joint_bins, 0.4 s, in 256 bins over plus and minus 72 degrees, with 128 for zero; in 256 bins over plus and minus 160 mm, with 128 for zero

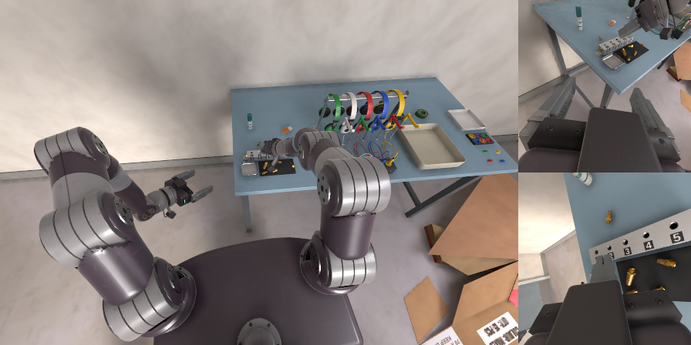R joints 5 33 75 38 97 24 -76, 598 -144 83, 58 36 -73, -14 -84 -52, 1. L joints 22 42 34 110 -70 -65 -8, 444 137 149, 56 -69 -45, -79 -62 -3, 94. Torso joints 776. Camera 11 -12 838, 53 -10 -84, -18 -98 0

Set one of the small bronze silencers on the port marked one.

129 145 101 129 80 136 119 41 128 128 128 128 128 128 128 255 128
